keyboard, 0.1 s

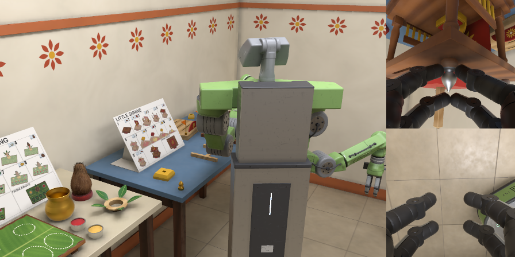R 839 920 1672, 0 100 0, -52 0 -85, 30, tips 19 -23 147, 18 23 147, -18 23 146, -18 -23 146. L 237 643 2233, -18 60 78, -97 2 -24, 11, tips 18 12 146, 18 -15 146, -18 -7 144, -18 7 144. Base. Camera 895, 0 34 94, 100 0 0

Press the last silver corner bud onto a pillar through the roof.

L> r4 x11
